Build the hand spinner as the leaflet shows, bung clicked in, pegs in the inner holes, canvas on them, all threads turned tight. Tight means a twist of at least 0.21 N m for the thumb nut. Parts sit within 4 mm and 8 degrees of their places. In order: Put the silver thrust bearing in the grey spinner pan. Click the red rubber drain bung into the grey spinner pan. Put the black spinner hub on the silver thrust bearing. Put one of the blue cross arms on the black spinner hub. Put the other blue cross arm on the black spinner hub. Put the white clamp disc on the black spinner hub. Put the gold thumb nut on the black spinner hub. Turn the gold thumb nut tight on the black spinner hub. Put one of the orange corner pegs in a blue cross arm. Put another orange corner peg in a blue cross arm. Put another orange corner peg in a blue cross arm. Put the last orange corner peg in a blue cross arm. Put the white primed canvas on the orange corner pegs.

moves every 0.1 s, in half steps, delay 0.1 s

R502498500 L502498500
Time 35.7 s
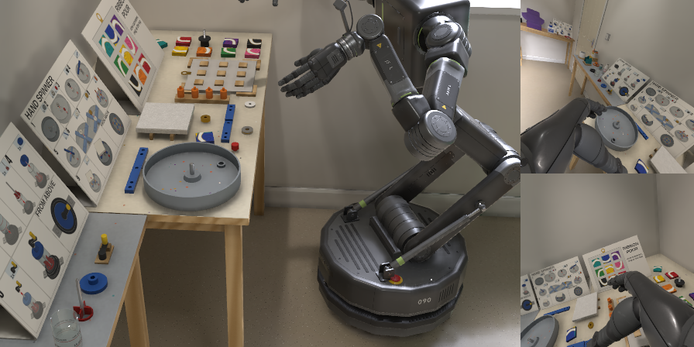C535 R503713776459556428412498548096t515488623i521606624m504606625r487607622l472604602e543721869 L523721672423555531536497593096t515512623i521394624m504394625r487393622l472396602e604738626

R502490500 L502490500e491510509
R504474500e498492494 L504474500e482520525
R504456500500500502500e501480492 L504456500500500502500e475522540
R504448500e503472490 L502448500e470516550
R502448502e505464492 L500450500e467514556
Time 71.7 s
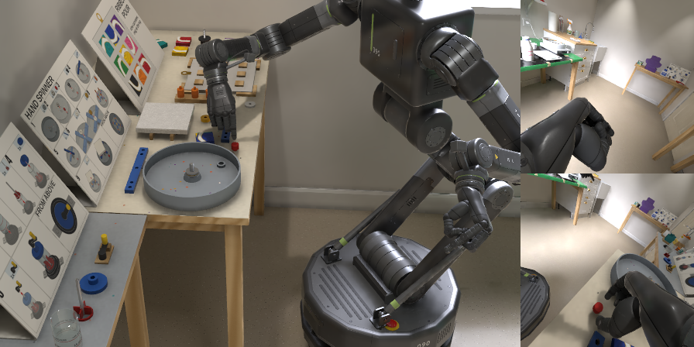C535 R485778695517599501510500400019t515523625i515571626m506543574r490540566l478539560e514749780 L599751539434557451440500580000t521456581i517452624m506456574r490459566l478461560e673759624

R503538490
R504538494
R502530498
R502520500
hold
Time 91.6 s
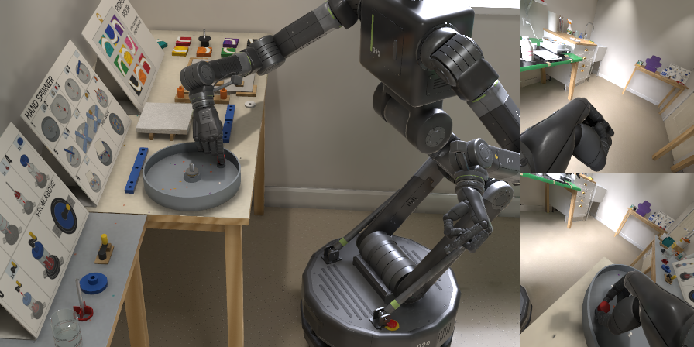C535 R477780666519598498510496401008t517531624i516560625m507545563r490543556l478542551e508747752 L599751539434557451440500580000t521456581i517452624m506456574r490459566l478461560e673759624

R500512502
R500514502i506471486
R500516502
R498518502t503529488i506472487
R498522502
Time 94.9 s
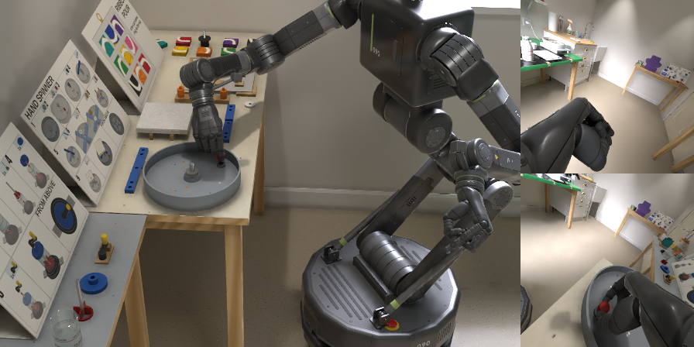C535 R477777666519598498510496401008t519530625i517560626m507545563r490543556l478542550e507746752 L599751539434557451440500580000t521456581i517452624m506456574r490459566l478461560e673759624

R489486487500500498500t501516495i501484494
R486500481t500511497i500490497
R483510483t500509498i501492498
R489514489l501500501
R494506498500500500500i501491497r500500501
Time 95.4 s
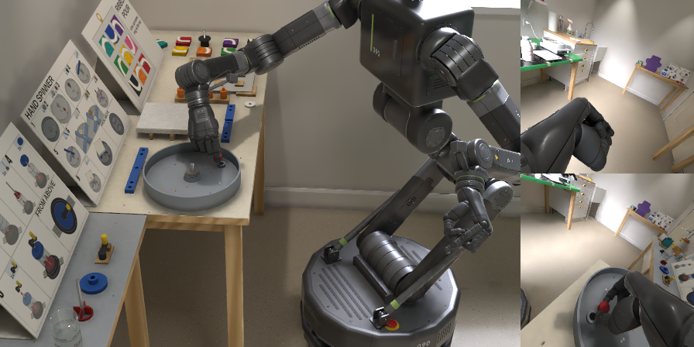C535 R474777663520598498510496401009t519530625i515561626m507545563r490543556l478542550e506744747 L599752539434557451440499580000t521456581i517452624m506456574r490459566l478461560e673759624

Ri501490497
hold
hold
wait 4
R502500504
R505500510500500498500
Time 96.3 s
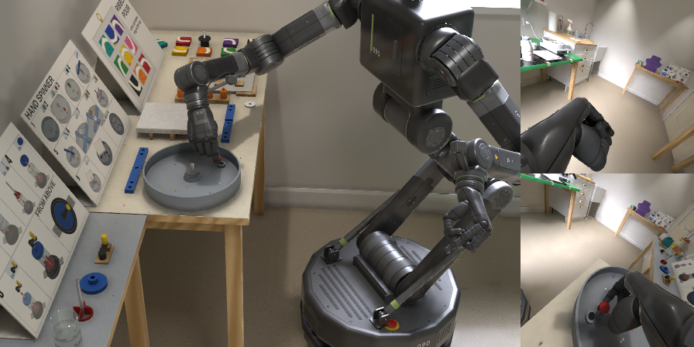C535 R474777662520598498510496401009t519530625i515561626m507545563r490543557l478542551e507744746 L599751539434557451440500580000t521456581i517452624m506456574r490459566l478461560e673759624

R509500517498500496500
R512500521498500494500
R511504519
R505508512500500496500
Rt499509497m500499501
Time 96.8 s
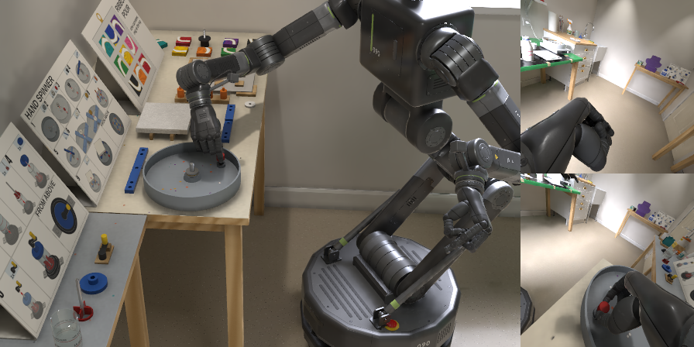C535 R477778666523597498510496401009t519530625i515561626m507545563r490543557l478542551e507746750 L599751539434557451440500580000t521456581i517452624m506456574r490459566l478461560e673759624

hold
hold
hold
R500500502t499511498i502489497r499499500l500499500
R500504502t500516496i503484495
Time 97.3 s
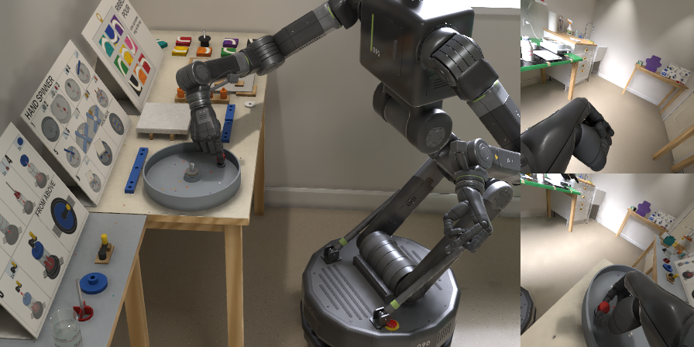C535 R477779666523597498510496401008t519530624i515561626m507544564r490543557l478542551e507746750 L599751539434557451440500580000t521456581i517452624m506456574r490459566l478461560e673759624

R500508502t500518495i503482494
R500510502t500517495m500501499
R500510500t500516495i502484494r500501499l500501500
R498512502t500515496
R498514502t500517495i503482494
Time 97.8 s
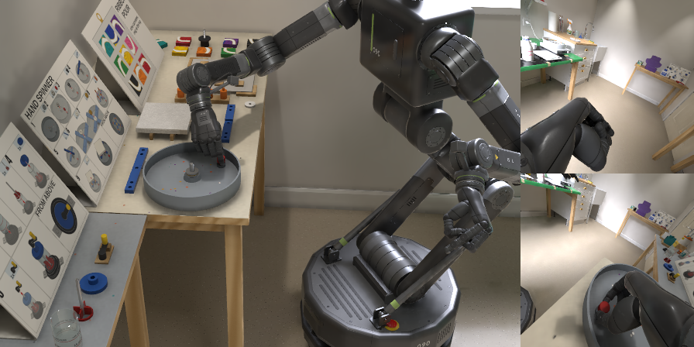C535 R477780666523597498510496401008t519530625i515560626m507545563r490543556l478542551e508746750 L599751539434557451440499580000t521456581i517452624m506456574r490459566l478461560e673759624

R498516502t500520493i504480492
R498518502500500500500t499523492i504477491
R498522502t499526491i504475489
R498524502t499530488i504471486
Rt500531487i506470485
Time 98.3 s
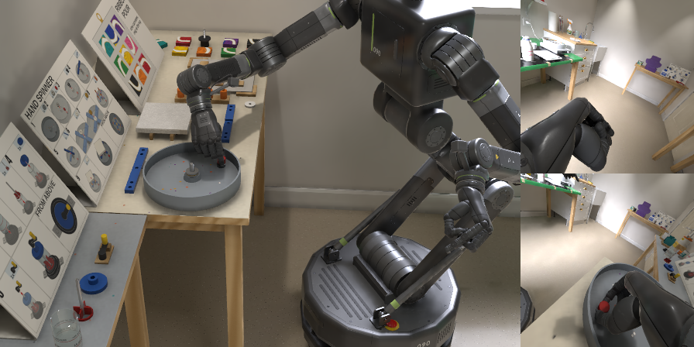C535 R477781666523597497510495401008t520530625i516559625m507545563r490543556l478542551e508747750 L599751539434557451440499580000t521456581i517452624m506456574r490459566l478461560e673759624

Rt499531487
Rt499532487i505470485
hold
Rt498533486
R498516504t498529489i505474488
R498510504t497526491i504477490
R496504504t497524491i504478491
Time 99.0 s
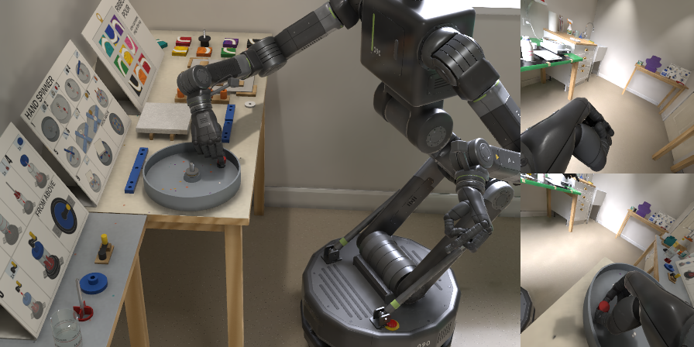C535 R477782666523597497510495401008t520530625i516559625m507545563r490543556l478542551e508747750 L599751539434557451440499580000t521456581i517452624m506456574r490459566l478461560e672759624

R496498504t497522492i504480492
R496494502t497521493i503481493
R498488502t497520494
R498488502t498519494i502481493
Rt499516495i503484494l501500499
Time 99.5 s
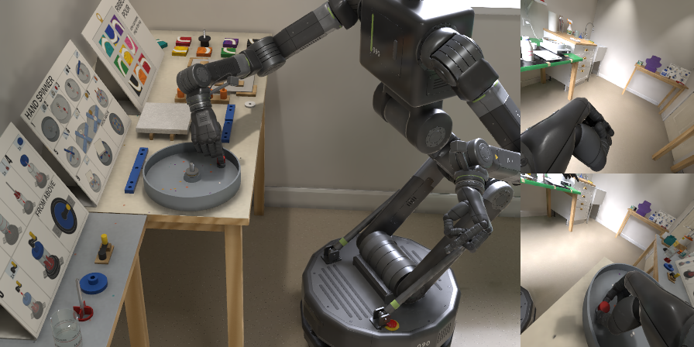C535 R477780666523597498510496401008t519530625i515560626m507545563r490543556l478542551e508747750 L599751539434557451440500580000t521456581i517452624m506456574r490459566l478461560e673759624

Rt498510497i501490497
Rt498508498i501492498l501500500
Rt499508498i501491497m500499501r500500501l500499501
Rt500509498
R500496502t501509498
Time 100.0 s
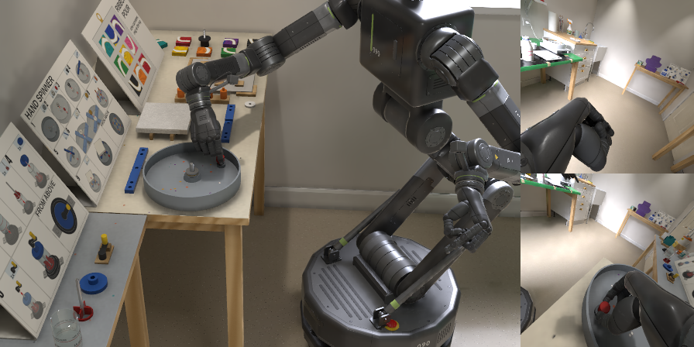C535 R477780666523597498510495401009t517529625i515561626m507544563r490543557l478541551e508746750 L599751539434557451440500580000t521456581i517452624m506456574r490459566l478461560e673759624

R500494502
R500490502
R500492502
hold
hold
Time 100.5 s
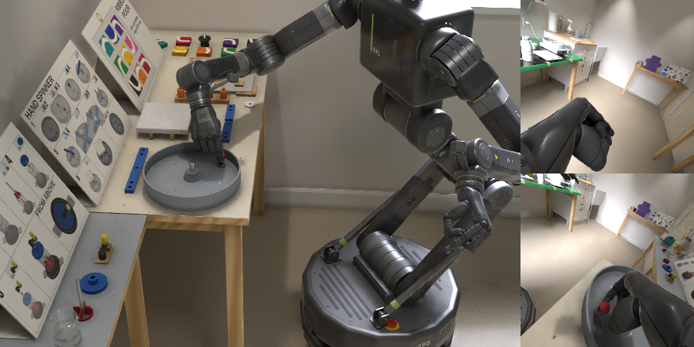C535 R477778666523597498510495401009t518529625i515561626m507544564r490543557l478541552e507746750 L599751539434557451440500580000t521456581i517452624m506456574r490459566l478461560e673759624

hold
R498500502500500496500t501510498
R498504502499500490500
R498506500499500488500
R500506500
R500506502
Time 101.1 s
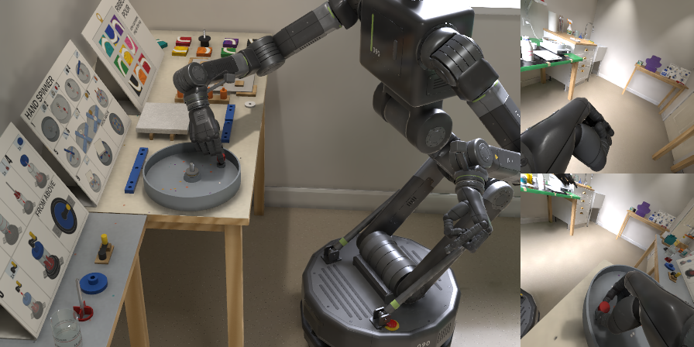C535 R477779666529596498510495401008t519530625i515561626m507544564r490543557l478541552e507746748 L599751539434557451440500580000t521456581i517452624m506456574r490459566l478461560e673759624

R500506504
R498508502
R498508502
R498510502
R498512502t501512497i501490497
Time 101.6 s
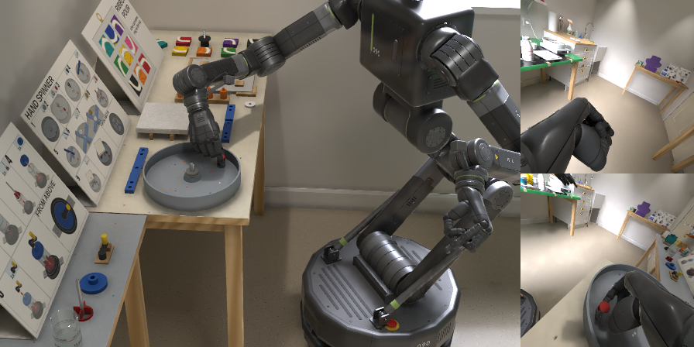C535 R477781666529596497510494401008t520530625i515561625m507544564r490543557l478541552e508746748 L599751539434557451440500580000t521456581i517452624m506456574r490459566l478461560e673759624

R498512502t501513496i502488496m500501499r500500499
Rt500515496i502486496l501501499
Rt500516495i503485495
R498508502t500518494i503483494
Ri503482494
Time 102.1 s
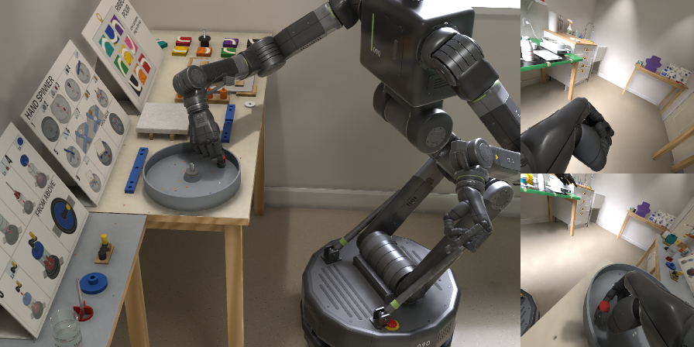C535 R477781666529596497510494401008t521530625i516560626m507545563r490543556l478542551e508746748 L599751539434557451440499580000t521456581i517452624m506456574r490459566l478461560e673759624

Rt499518494
R498504502
R498502502t499514496i502487495
Rt500504499i501495499
Rt500499500i500501500
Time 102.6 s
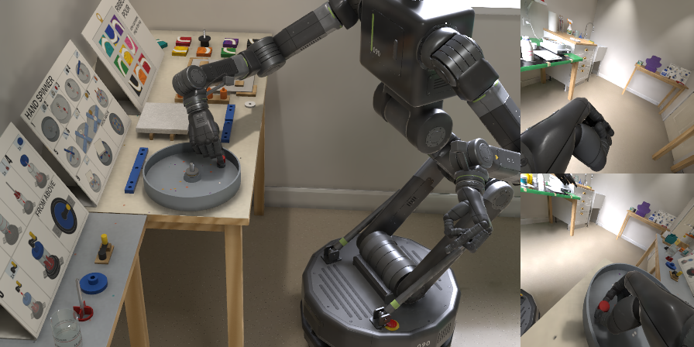C535 R477781666529596497510494401008t522531625i516561626m507545563r490543556l478542551e508746748 L599751539434557451440499580000t521456581i517452624m506456574r490459566l478461560e673759624

Rt500499500
R500502502t500498500i500501500
Rt500498500i500502500
Rt498494500i499507499m500500502r500499501l500499501
Rt496495500m500501504r500500503
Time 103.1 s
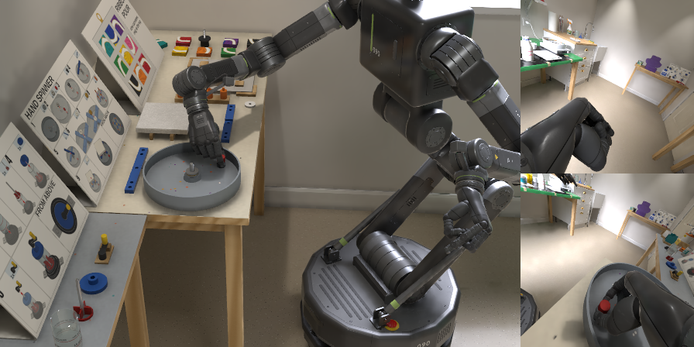C535 R477781666529596498510495401014t521526625i516565626m507545563r490543556l478542551e508746748 L599751539434557451440500580000t521456581i517452624m506456574r490459566l478461560e673759624

Rt495498500m500498507r500498506l501498505
Rt496500500m499498508r500499503l500499504
R500496502t497501500m499499506r500497504l501499506
R500488502m500500503r500498504
R500478504i500499500m500500502l501499503
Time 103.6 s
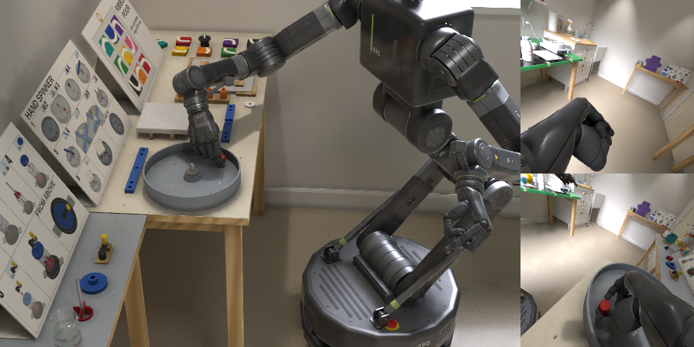C535 R477781666529596498510495401018t516524625i515570625m506543572r490540562l479539557e508746748 L599751539434557451440500580000t521456581i517452624m506456574r490459566l478461560e673759624

R500470504
R500470504r500501501l500500501
R500480502r500501501
hold
hold
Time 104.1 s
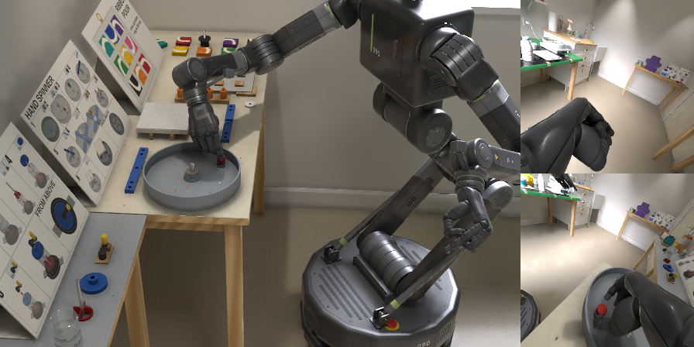C535 R477775667529596498510495401017t515524625i515570625m506543574r490540565l479539560e507745749 L599751539434557451440500580000t521456581i517452624m506456574r490459566l478461560e673759624

Rt500504500i500498500
Rt500506500i500496500
Rt500506500i500496500
Rt500505500i500496500
Rt500505500i500496500
Rt499505500i500495500
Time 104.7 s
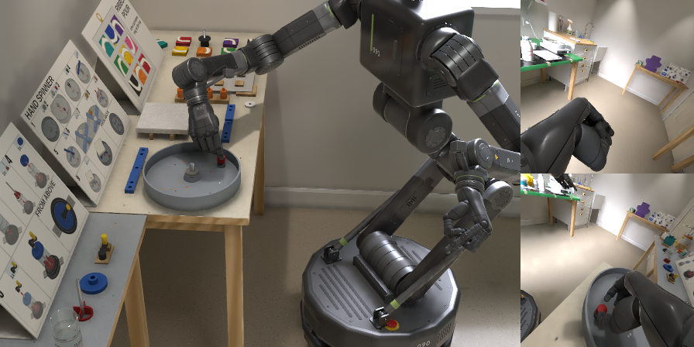C535 R477775666529596498510495401008t516532625i515565625m506543574r490540566l479539560e507745749 L599751539434557451440500580000t521456581i517452624m506456574r490459566l478461560e673759624

Rt499505500i500495500
Rt500505500i501495500
Rt500505500i500495500
Rt500506500i500495500
Ri501495500
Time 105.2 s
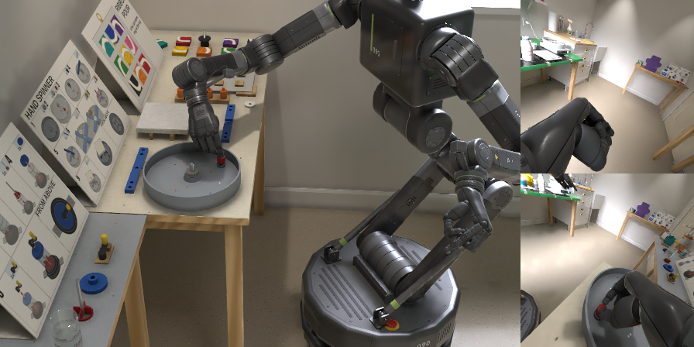C535 R477775666529596498510495401000t515539625i516558626m506543574r490540566l479539560e507745749 L599751539434557451440500580000t521456581i517452624m506456574r490459566l478461560e673759624

Ri501495500
Rt500504499i500497499
Rt501506498i501494498m500500498r500500499l500500498
Rm500500497r500500497l500500497
Rm500500497
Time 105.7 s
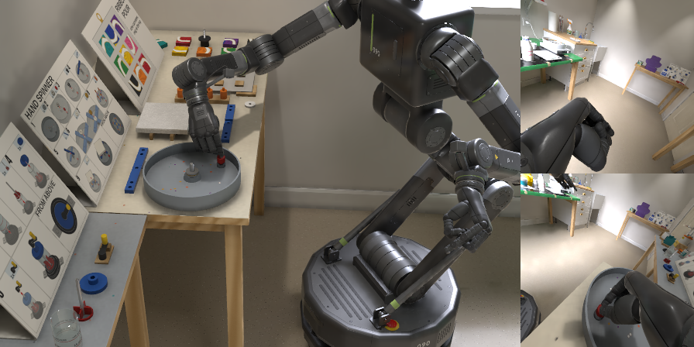C535 R477775666529596498510495401000t515542625i516554626m506543573r490540565l479539559e507745749 L599751539434557451440500580000t521456581i517452624m506456574r490459566l478461560e673759624

Rm500500497r500500497l501501498
Rr500501498l501501498
R498500502m500500498
R496504502t500505498r500501499l500500499
R496506500i500496498
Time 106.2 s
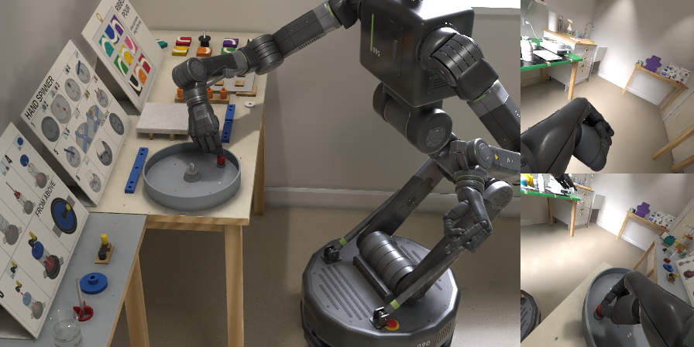C535 R477776667529596498510495401000t515542625i517554626m506543569r490541561l479540555e507745748 L599751539434557451440500580000t521456581i517452624m506456574r490459566l478461560e673759624

R498510500t500505498
R498512500
R500516500t501508497i501494498
R500516498t501516494i502488496m500500499r500500499l500500499
R500520498t502521492i503485494m500501498r500501498l500501498
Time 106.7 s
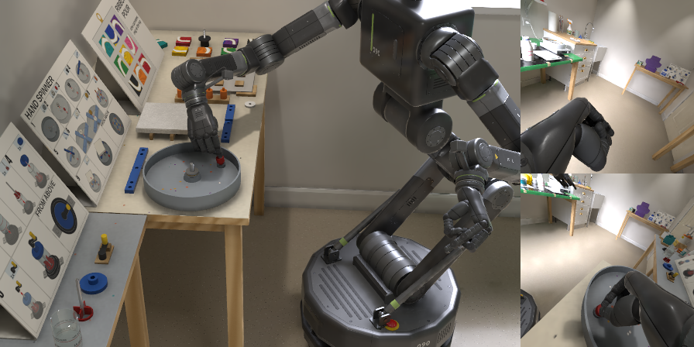C535 R476777667529596497509495401000t515540625i517551625m506543568r490541561l479540555e507745748 L599751539434557451440500580000t521456581i517452624m506456574r490459566l478461560e673759624

R500524500m500500497r500500497
R502528500i502486494m500500497r500501497l500501498
R504528500m500500497l500501498
Rm500501498r499501498
R496500498500500500500i493492496
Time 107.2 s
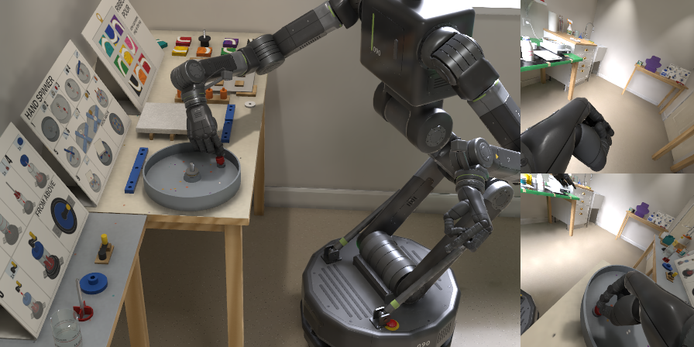C535 R475777667528596497509494401000t516543624i526546624m506544564r490542557l478542552e507744748 L599751539434557451440500580000t521456581i517452624m506456574r490459566l478461560e673759624

Rm500501499
Ri496489494
Ri502487494
hold
Rt507513495
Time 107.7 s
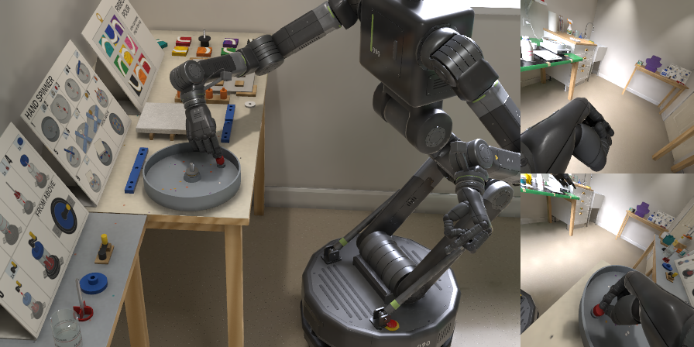C535 R475777666528596497509494401000t511551621i522544622m506545563r490543556l478542551e507744747 L599751539434557451440499580000t521456581i517452624m506456574r490459566l478461560e673759624

R500496502t504506498
R500486502t503497501i496501500m500498503r500500502l501499502
R500480502t502489504i494509504m500498512r500498510l501497508
R500484502t503494502i496507503m500499510r500498508l501498507
R502492502t504496502i498504502m500500504r500499503l500499502
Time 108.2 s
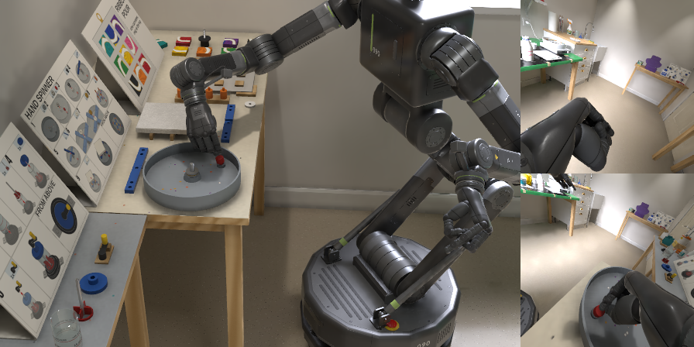C535 R475775666528596497509494401000t509549621i519545624m506543572r490540564l479539558e506744748 L599751539434557451440500580000t521456581i517452624m506456574r490459566l478461560e673759624

R502498502t505497501i500503501m500500498r500500498l500501498
Rm500500497
Ri501504501r500501498l501501498
Rt505497501i501504502m500500498
Rt504497501
Rt504494502i501506503m500500501l500500501
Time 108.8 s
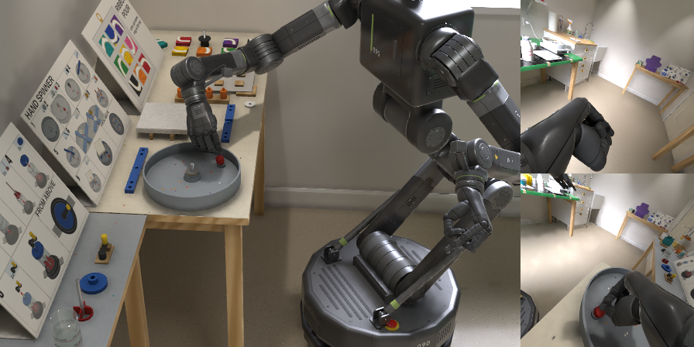C535 R475775666528596497509494401000t509549620i520545624m506544569r490541561l479540555e506744748 L599751539434557451440500580000t521456581i517452624m506456574r490459566l478461560e673759624

Rt503487503i500511503m500500503r500500502l500499502
Rt503482502i499517503m500500505r500498503l500499504
Rt503484502i499518503m500500504r500498503l500499503
Ri499512501r500500502
Rt501497501i499507500r500500502
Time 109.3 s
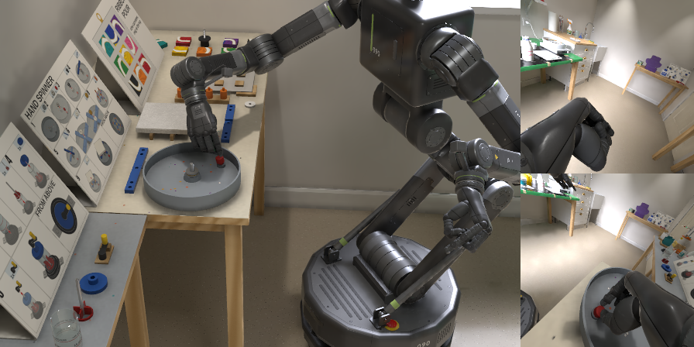C535 R475775666528596497509494401002t512533623i519557627m506544573r490540564l478539559e506744748 L599751539434557451440500580000t521456581i517452624m506456574r490459566l478461560e673759624

Rt501499501i498505499r500501501
Rt502500501i499504499
Ri498502498
hold
hold
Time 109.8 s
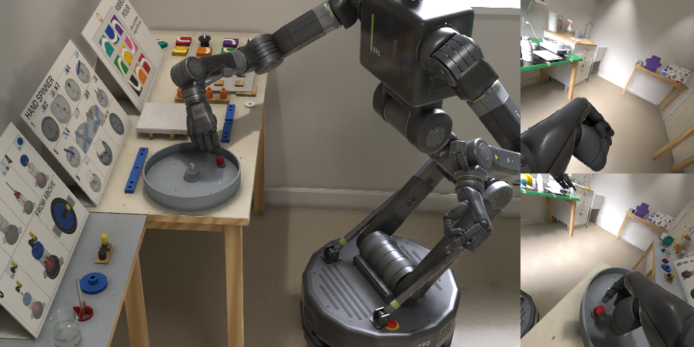C535 R475775666528596497509494401008t514530624i517562626m506544574r490540566l478539559e506744748 L599751539434557451440500580000t521456581i517452624m506456574r490459566l478461560e673759624

hold
R502500502t501501500
R506504502i500497499
Rt501504500i500494499
Ri500495500
Rt500504500i500496500
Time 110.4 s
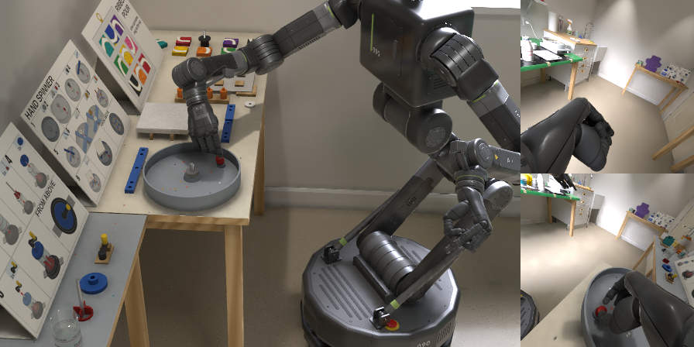C535 R476775667528596497509494401003t515533624i516558625m506544574r490540566l478539559e507745749 L599751539434557451440500580000t521456581i517452624m506456574r490459566l478461560e673759624

Rt500503500i500496500
Rt500503500i501495500
Rt500504500i501495500
hold
Rt500504500
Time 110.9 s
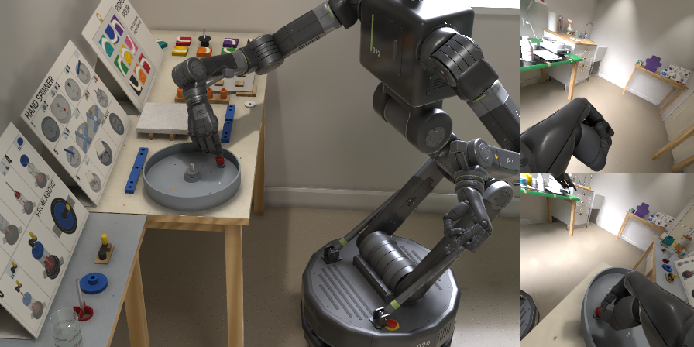C535 R476775667528596497509494401000t515538624i517552626m506544574r490540566l478539559e507745749 L599751539434557451440500580000t521456581i517452624m506456574r490459566l478461560e673759624

Rt500504500
Rt500503500i500497499
Rt501507498i501491497m500500498r500500498l501500499
Rt501504498i501494498m500500497r500500497l501500497
Rm500500497r500500497
R500500502m500500497r500500497
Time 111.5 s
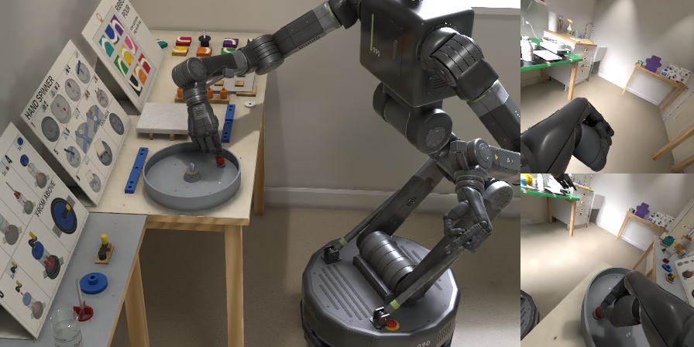C535 R476775667528596497509494401000t515540624i517551625m506544572r490540563l479539557e507745749 L599751539434557451440500580000t521456581i517452624m506456574r490459566l478461560e673759624

R500504500t500505499m500500497r500501498l500501499
R500508500l500501499
R500510500t500504499
R500510502
R500512502t500507498i501493498
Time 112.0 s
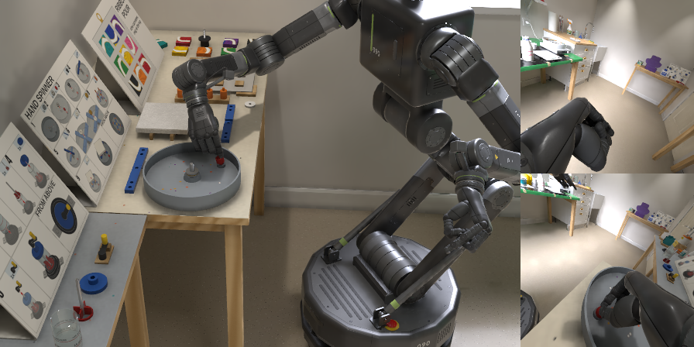C535 R476777666528596497509494401000t515540625i517551625m506544568r490541561l479540555e507745748 L599751539434557451440500580000t521456581i517452624m506456574r490459566l478461560e673759624

R502514502t502520491i504481491
R502514500t504532484i506469483m500500498r500501498l500500498
Rt504534481i507468480m500500497r500500497
Rt505533482i507468480m500500497r500501497l500501498
Rm500500497r500501497l500501498
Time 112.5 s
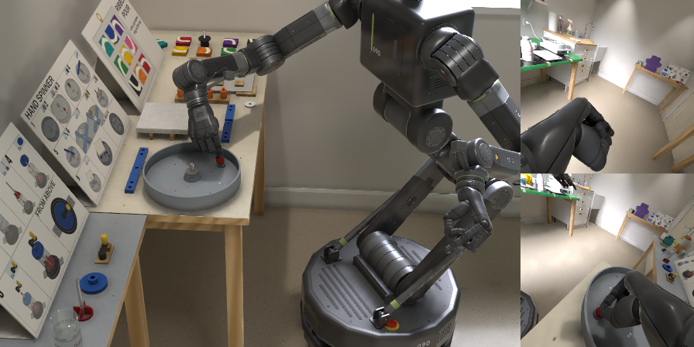C535 R476777666528596497509494401000t514541624i517549625m506544566r490541559l478540554e507745748 L599751539434557451440499580000t521456581i517452624m506456574r490459566l478461560e673759624

Rm500501498
Rm500501498l500501498
R504514502
R506514502
R506514500
R506514500r499501499
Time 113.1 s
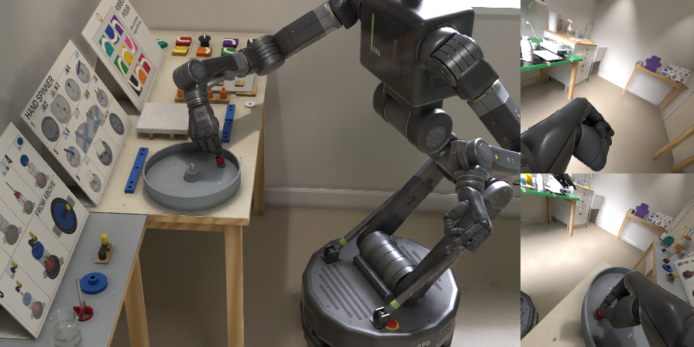C535 R477777666528596496509494401000t514541624i517549625m506545563r490542556l478542551e507745748 L599751539434557451440499580000t521456581i517452624m506456574r490459566l478461560e673759624

R504516500
R504516502
hold
hold
R504516500
